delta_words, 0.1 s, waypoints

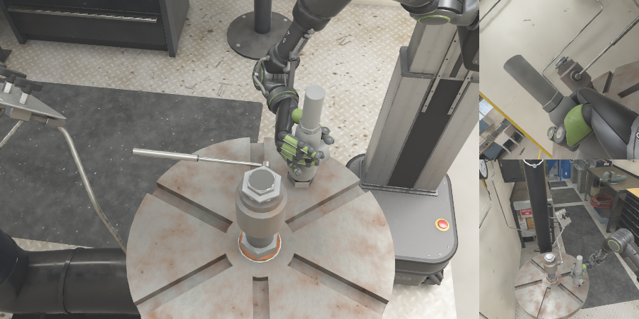R 134 728 522, 79 2 -61, -61 0 -79, 23, tips 16 25 111, 24 73 114, 7 57 113, -11 64 111, -28 92 94. Camera 868, -2 83 56, 100 2 0

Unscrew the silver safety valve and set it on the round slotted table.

R away 1 tipleft 1 close 14t501507499i500497500m500499500r500499500l500498501
